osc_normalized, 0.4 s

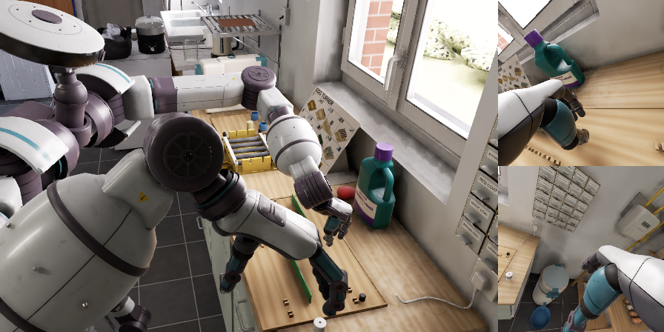R 622 -423 479, 0 0 -100, 100 0 0, 119, tips 21 -14 152, 30 130 154, 6 130 155. L 750 160 89, 0 0 -100, -55 -84 0, 29, tips 21 -34 153, 30 -83 154, 6 -83 154. Base. Camera 644 -823 922, -14 84 -52, 99 17 1

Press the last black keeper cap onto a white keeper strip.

[0.000, 0.000, 0.000, 0.000, 0.000, 0.000, -1.00, 0.000, 0.000, 0.000, 0.000, 0.000, 0.000, 0.000, 0.000, 0.000, 0.254, -0.530, -0.024, -0.001, 0.001, 0.352, 0.51, 0.000, 0.000, 0.000, 0.000, 0.000, 0.000, 0.000, 0.000, 0.000, 0.000, 0.000, 0.000]
